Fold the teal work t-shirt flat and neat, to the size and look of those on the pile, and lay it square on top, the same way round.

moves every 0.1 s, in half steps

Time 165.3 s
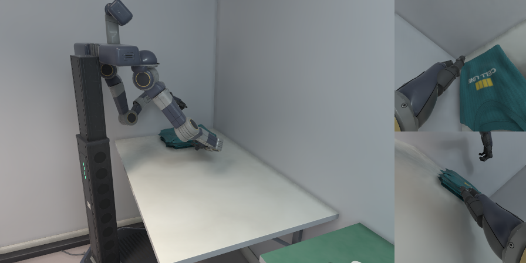C519 R506680653482589541464455582030t555604574i527643597m504655600r482645597l460623585e489608559 L465631721506599514422513439000t564404579i523419605m505416611r487421606l468431591e398621648

L484524509504474493500
L482526509505472494500
L482526509503470495500
L482528509502468493500
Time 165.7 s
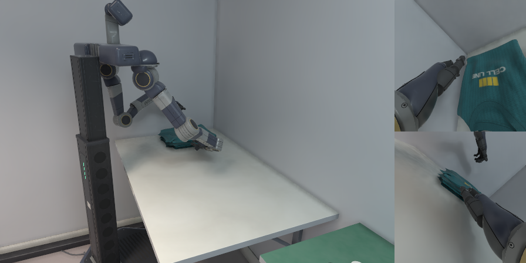C519 R506680653482589541464455582030t555604574i527643597m504655600r482645597l460623585e489608559 L462636723507598518435518426000t564404579i523419605m505416611r487421606l468431591e390623646

L482528511504468493500
L482530511504468493500
L481530512504466493500
L481530514506466492500
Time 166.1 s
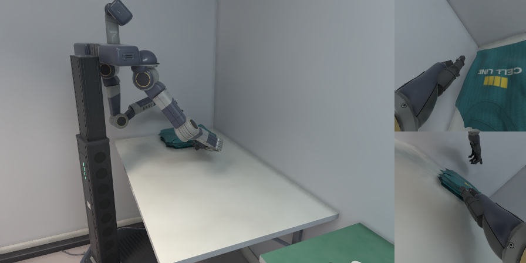C519 R506680653482589541464455582030t555604574i527643597m504655600r482645597l460623585e489608559 L458643726508597523460524411000t564404579i523419605m505416611r487421606l468431591e384624645

L483532513506466492500
L483530513507466496500
L483530513508466498500e516498491
L485530515508468500500
